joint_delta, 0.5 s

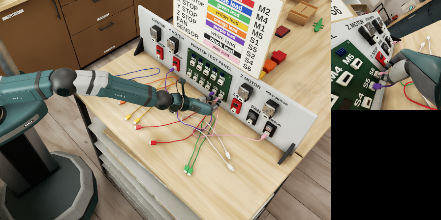R joints -51 74 44 -8 86, 591 719 78, -1 95 -31, 99 -4 -14, 0, tips 12 35 124, 17 57 126, 7 45 62. Torso joints 610. Base. Camera 1023 33 1009, -45 42 -78, 69 73 -1

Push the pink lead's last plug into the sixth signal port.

R498507488504498499t504514496i502485495m500500500 B500500500
